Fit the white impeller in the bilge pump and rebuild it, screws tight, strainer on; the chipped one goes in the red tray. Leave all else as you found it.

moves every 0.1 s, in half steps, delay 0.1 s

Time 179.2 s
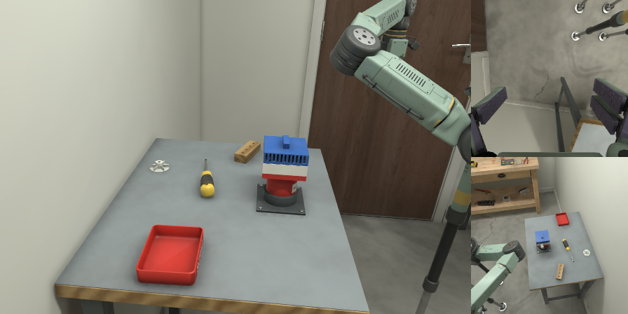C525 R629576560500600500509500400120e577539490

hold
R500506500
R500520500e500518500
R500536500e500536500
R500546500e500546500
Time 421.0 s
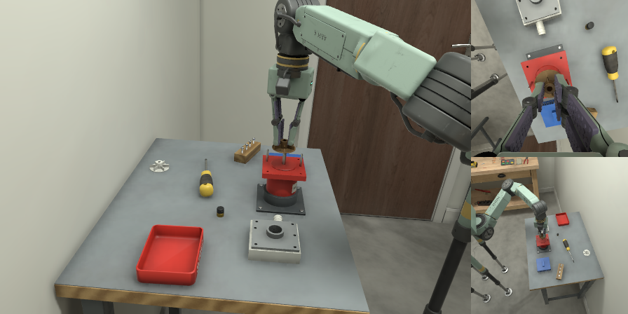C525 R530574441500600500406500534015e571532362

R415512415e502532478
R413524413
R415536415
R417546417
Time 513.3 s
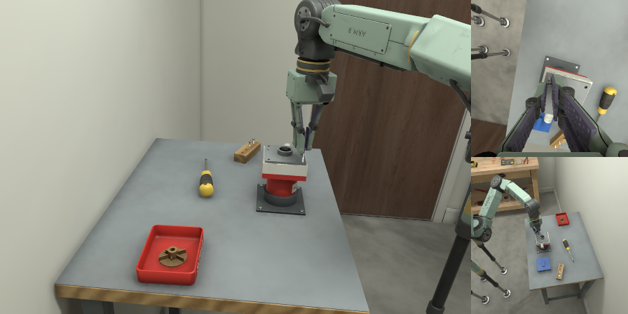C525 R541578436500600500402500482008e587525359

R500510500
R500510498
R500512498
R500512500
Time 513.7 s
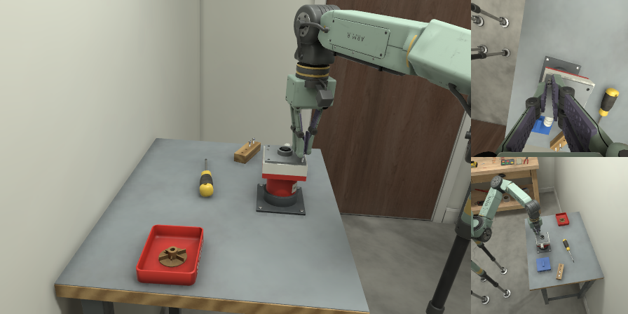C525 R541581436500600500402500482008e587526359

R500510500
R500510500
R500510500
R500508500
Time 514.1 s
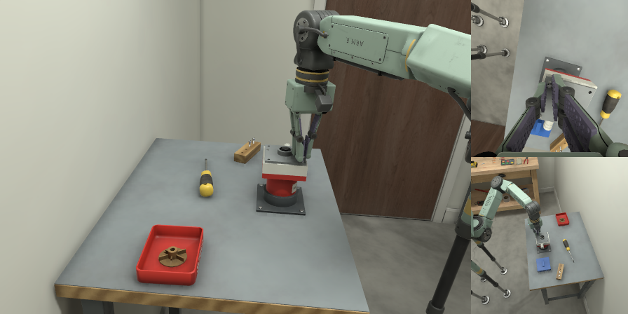C525 R541583436500600500402500482008e587527358

hold
hold
hold
R504500500500550500500e486530494
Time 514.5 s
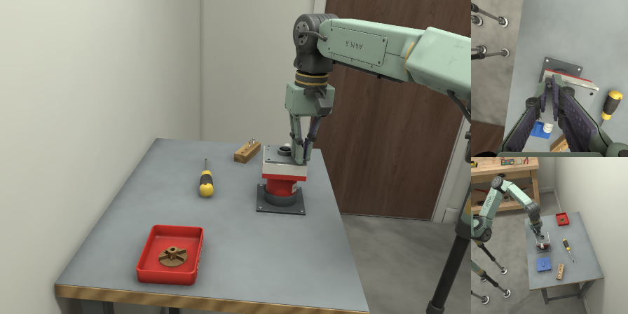C525 R541584436500600500402500482008e587527358

R506500500500598500500
R506500498500620500500
R506500496500620500500e474558492
R506500496500620498500
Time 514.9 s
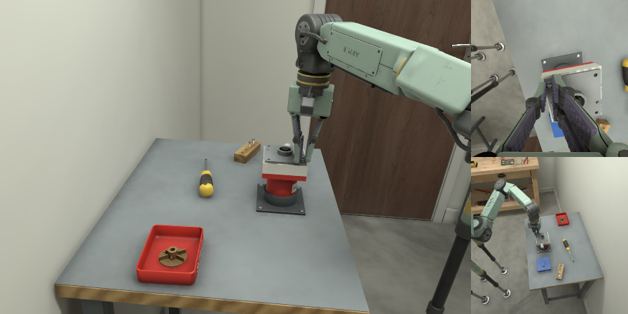C525 R542584436500600500408500538008e583535356

R504500494500618498500e492524496
R502500494500618500500e504502496
R502500494500620500500e504502496
R500500494500622500500e506498496
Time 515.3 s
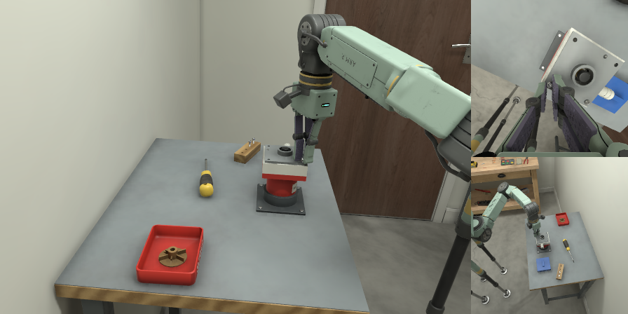C525 R543584435500600500471500596008e581542355

R498500494500620500500e506496498
R498500494500620500500e504500498
R496500496500620498500e502496500
R496500496500620500500e500502500
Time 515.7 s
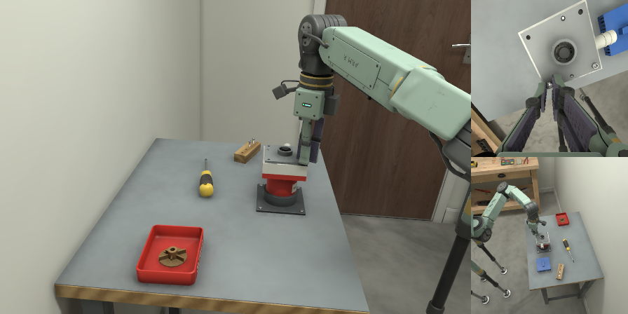C525 R542584433500600500565500576008e582542354

R494500498500622500500e500498500
R494500500500622500500e496504502
R494500500500620500500e498500502
R494500502500622500500e498498504
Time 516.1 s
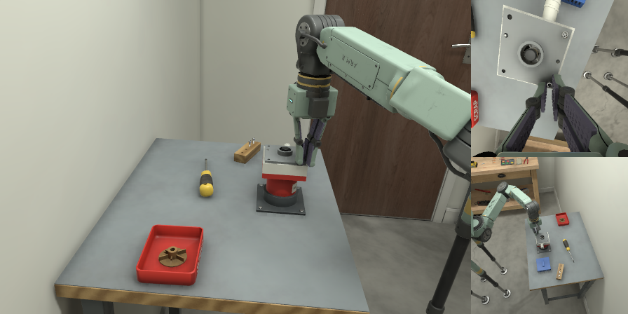C525 R541584433500600500600500497008e581542354

R496500504500620500500e494500506
R496500504500620500500e496498504
R498500506500622498500e492502506
R498500506500622498500e496494506
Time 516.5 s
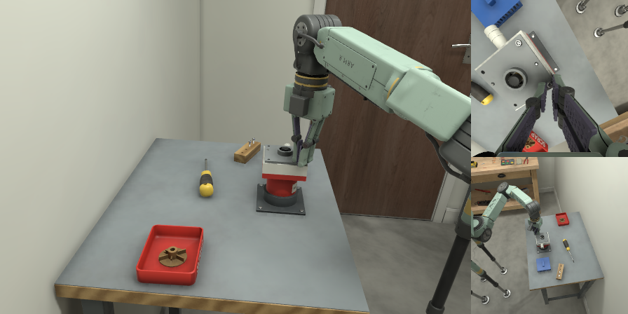C525 R540584433500600500561500421008e580542355

R500500508500622500500e496498504
R502500506500620500500e496498504
R502500506500622500500
R504500506500618500500e492510504
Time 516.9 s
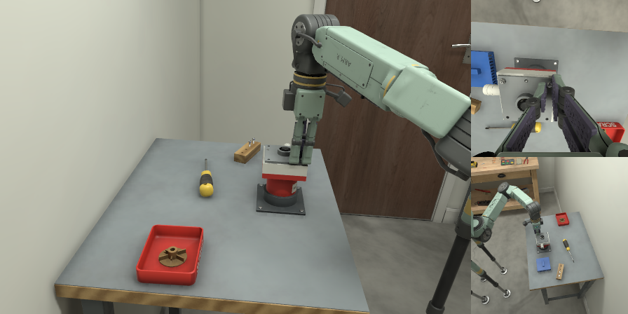C525 R540584435500600500475500403008e579543356

R504500504500612498507e496504502
R504500502500572500500
R502500502500526500500
hold
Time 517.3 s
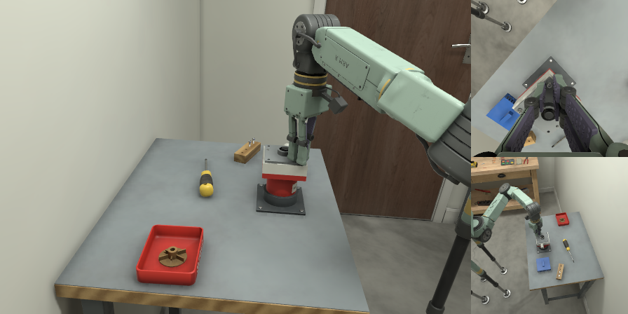C525 R540584435499600500422500438015e578544356

R500500500500492500500
R498500498500448500500
R496498496500404500500
R496498494500382500500e528446500
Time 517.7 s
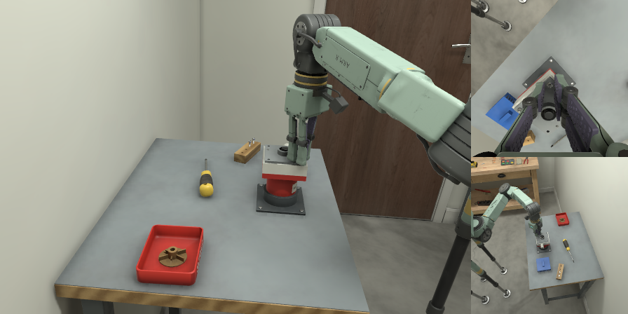C525 R540584435500600500439500421015e580541356

R498498494500378500500
R500498494500380502500e518476498
R500498494500380502500e510494496
R502500492502380500500e508500494
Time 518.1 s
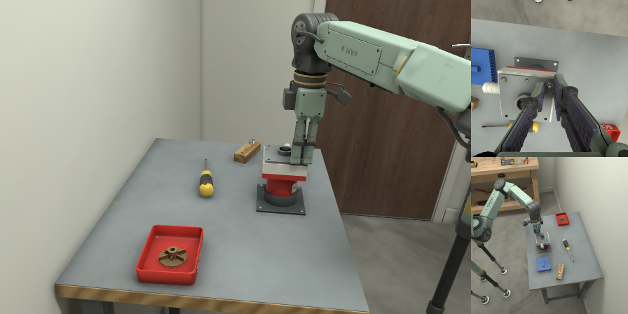C525 R540584434500600499524500403015e584534356

R504500494500380500500e506500494
R504500496500378500500e506498496
R504500498500378500500e504502496
R506500498500380502500e504500496
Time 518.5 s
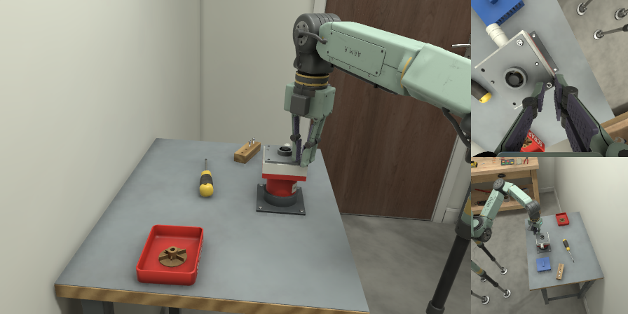C525 R540584433500600500591500458015e586533355

R508500498500380502500e506494498
R506500500500376500500e504496498
R506500502500380500500e502498500
R504500504500380500500e500498502
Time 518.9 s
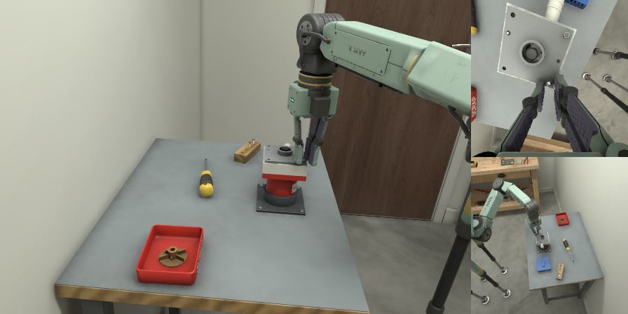C525 R542584433500600500589500545015e586533355

R504500506500380500500e500498500
R504500508500378500500e500494502
R502500506500378502500e496500502
R500498506500380502500e490510502
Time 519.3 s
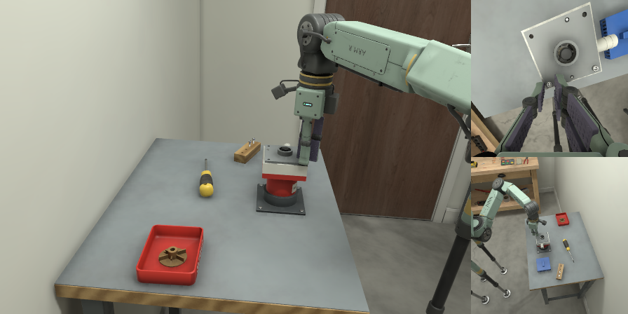C525 R543584434500600500521500598015e586532356

R500498506500378500500e496500504
R498498506500378500500e494500506
R496498506500376500500e492506502
R494500504500378500500e488512502
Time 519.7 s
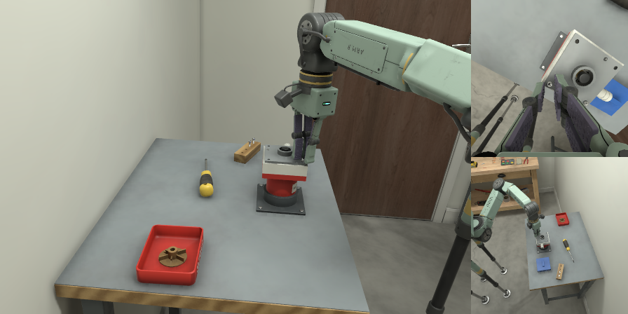C525 R543584435500600499446500584015e585532356

R494502504500380500500e498496504
R494502502500378502500
R494502500500386502493e508480504
R498502500500428500500e496504500
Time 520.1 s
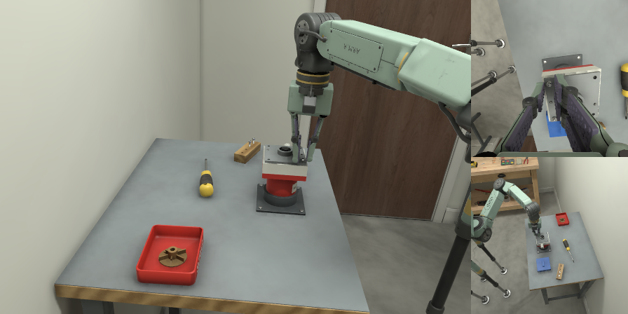C525 R541584436500600500401500511015e585530357

R498504500500472500500
hold
R500502500500500500497
hold
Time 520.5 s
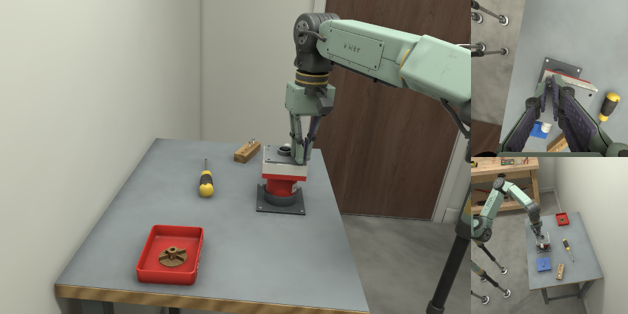C525 R541584436500600499402499478008e585531357

hold
hold
R504502500500550500500
R506502500500600500500e476552492
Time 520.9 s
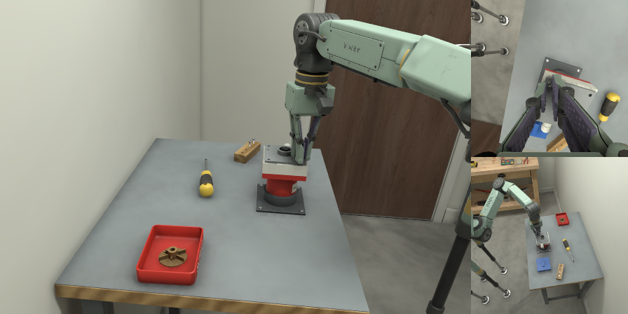C525 R541584436500600500402500478008e585531357

R506502498500622498500
R506502498500624498500
R504502496500622498500e494524494
R504502494500620498500e506500494
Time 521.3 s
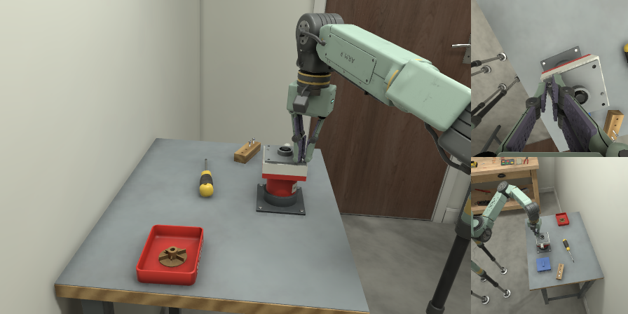C525 R542584436500600499417500556008e580541356

R502502494500622500500e504506494
R502502494500622500500e506502494
R500502494500620498500e502506496
R498502494500618498500e502502498
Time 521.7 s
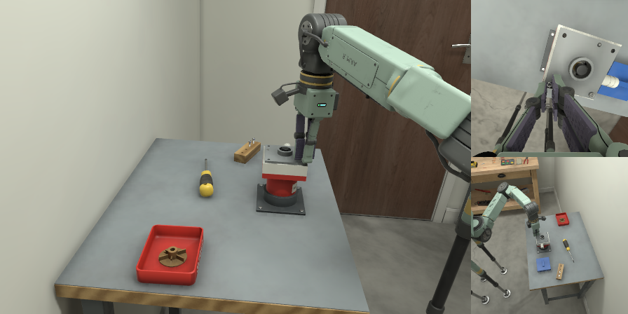C525 R543584434500600500492500600008e581542355

R498502494500618500500e502502498
R496502496500624500500e500504498
R494502496500624500500e502498500
R494502498500622500500e502498500
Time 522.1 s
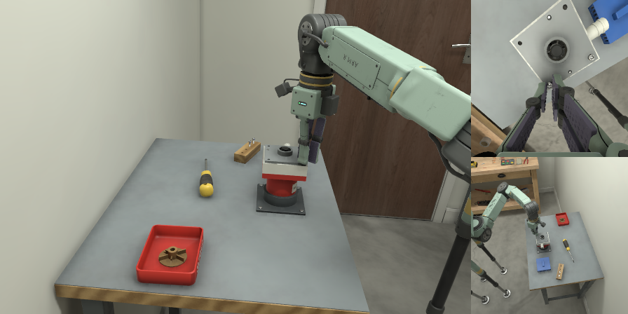C525 R542584433500600500580500560008e582542354

R494502500500620500500e500498502
R494502500500622500500e500496502
R494502502500620500500e494502504
R494502504498620500500e496496504
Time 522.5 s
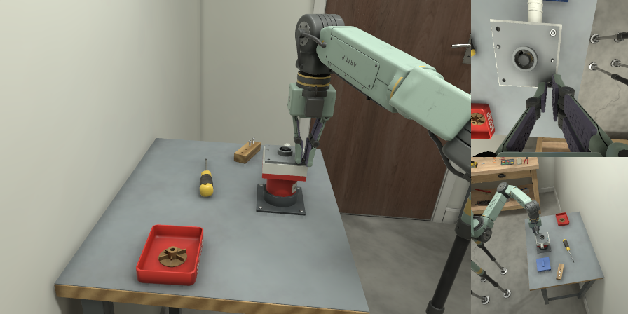C525 R541584433500600500597500476008e581542354

R496502504500622500500e494502506
R496502506500622498500e496498504
R498502506500622498500e494498506
R500502506500622500500e494500506
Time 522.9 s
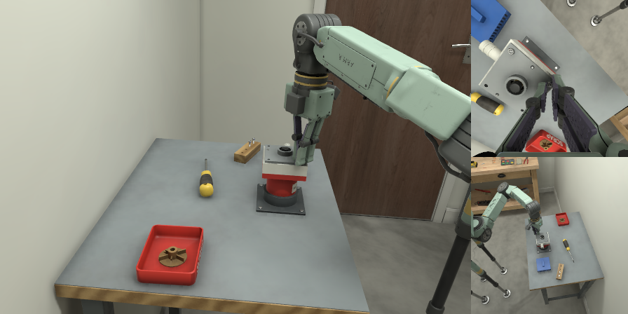C525 R540584434500600500541500409008e580542355

R500502506500620500500e494504504
R502502506500622500500e494506504
R504502506500622500500
R504502506500614500507
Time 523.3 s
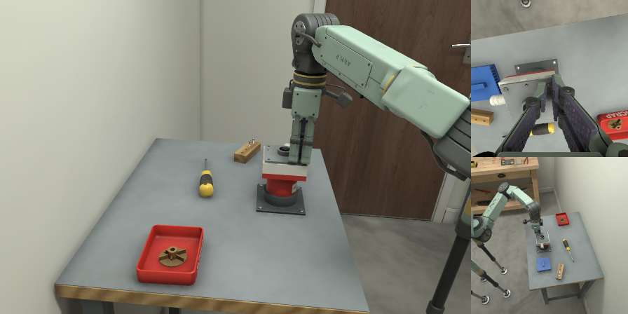C525 R540584435500600500466500406008e579542356

R504502504500574500500e486526504
hold
R500504500500504500500
R498502498500492500500
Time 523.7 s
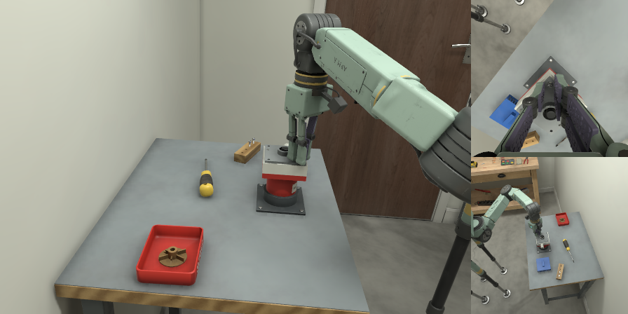C525 R540584436500600500422500438015e577548357

R496500496500450500500
R496500496500404500500
R496500496500382500500
R498500494500378500500e530444498
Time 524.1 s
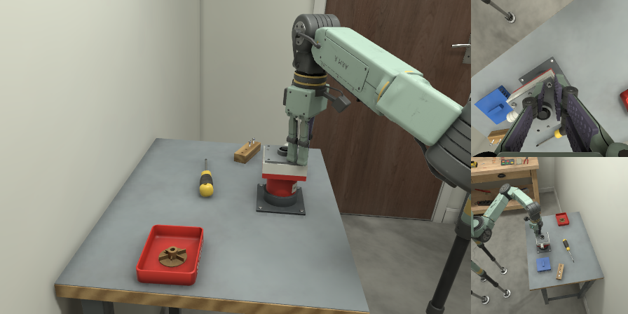C525 R540584435500600500457500410015e580541356

R498500492500378500500
R500500494500380502500e522466498
R502500494500376502500e514486496
R504500494500378500500e506502494
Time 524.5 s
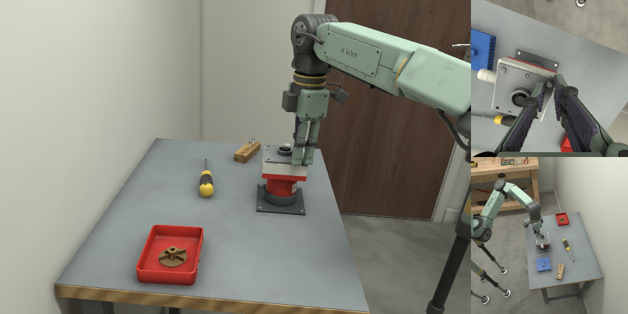C525 R540584434500600499545500411015e585533356

R506500496502380500500e504504494
R506500498502378500500e506496498
R506500498500380500500e504498498
R506500498500378500500e508492500
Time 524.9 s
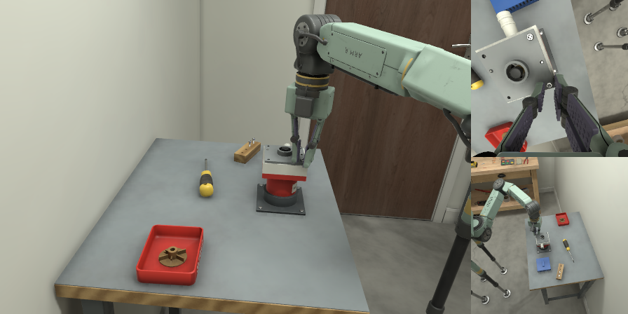C525 R541584433500600500598500479015e586533355

R506500500500378502500e504496500
R506500502500380500500e498504500
R506500504500380500500e500496502
R504500506500376500500e500496502
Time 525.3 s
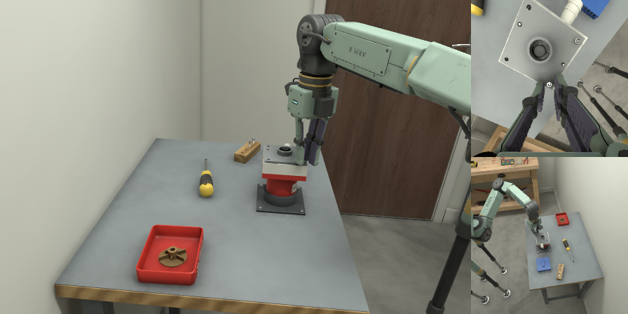C525 R542584433500600500585500553015e586533355

R504500506500380500500e496502502
R502500506500378500500e492508502
R500498506500380502500e494502504
R498496508500380502500e494498506
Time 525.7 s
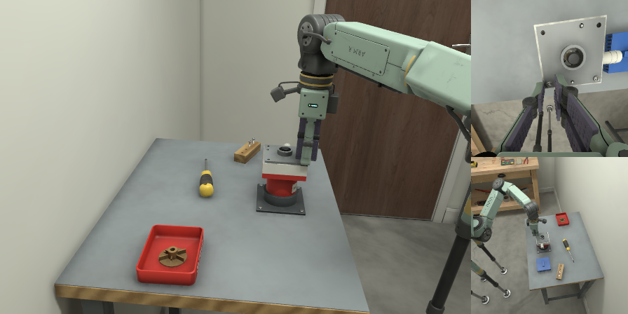C525 R543584434500600500498500600015e586533356

R498496506500380500500e492504504
R496500504500378500500e492504504
R496502504500378500500e490508504
R496500504500382500500e502488506
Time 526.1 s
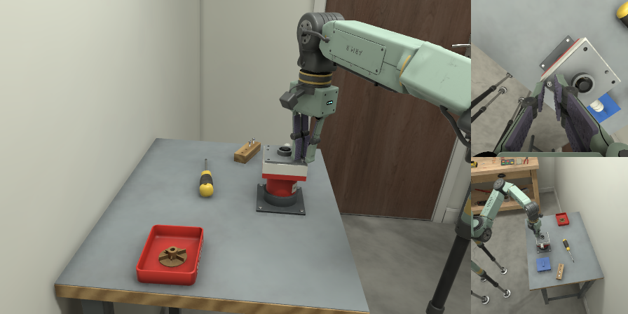C525 R542584435500600500421500561015e584534356

R494502502500378500500e508478506
R494504500500386502493e506484504
R496504500500426502500
R498502500
